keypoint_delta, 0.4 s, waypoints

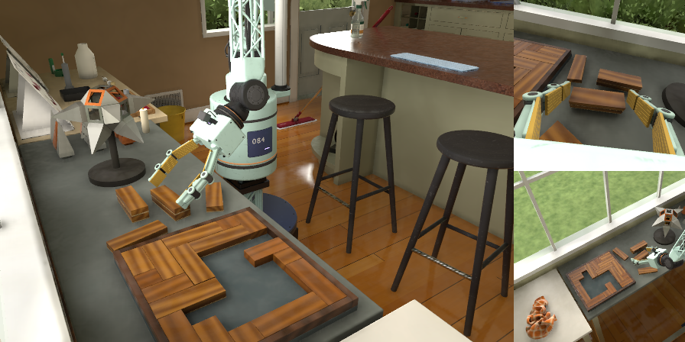R -239 528 973, -62 60 -50, -62 0 78, 141. Base. Camera 581, -1 44 90, 100 2 0

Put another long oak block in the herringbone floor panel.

R501496498490500513510500488 B499500500
